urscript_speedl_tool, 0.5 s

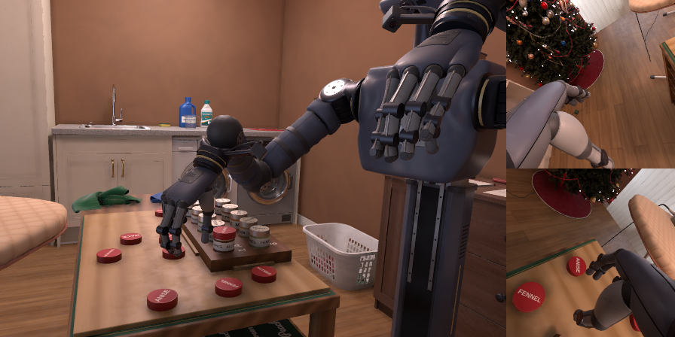R -105 242 640, 1 100 0, -62 0 -78, 58, tips 15 10 124, 24 83 126, 7 83 126, -10 40 66, -22 40 59. L 182 33 421, 0 100 0, 76 0 65, 96, tips 15 12 123, 21 -106 124, 4 -106 125, -13 -107 122, -28 -104 102. Base. Camera 334, 1 16 99, 100 -4 0

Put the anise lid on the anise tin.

speedl(in_tool([0.029, 0.129, 0.077, 0.01, -0.01, -0.06]), a=5) # right
rq_move(101) # right
set_thumb([0.000, 0.000, 0.000]) # right
set_index([0.000, 0.000, 0.000]) # right
set_middle([0.000, 0.000, 0.000]) # right
set_ring([0.000, 0.000, 0.000]) # right
set_little([0.000, 0.000, 0.000]) # right
speedl(in_tool([0.000, 0.000, 0.000, 0.00, 0.00, 0.00]), a=5) # left
rq_move(0) # left
set_thumb([0.000, 0.000, 0.000]) # left
set_index([0.000, 0.000, 0.000]) # left
set_middle([0.000, 0.000, 0.000]) # left
set_ring([0.000, 0.000, 0.000]) # left
set_little([0.000, 0.000, 0.000]) # left
set_base([0.000, 0.000, 0.000])
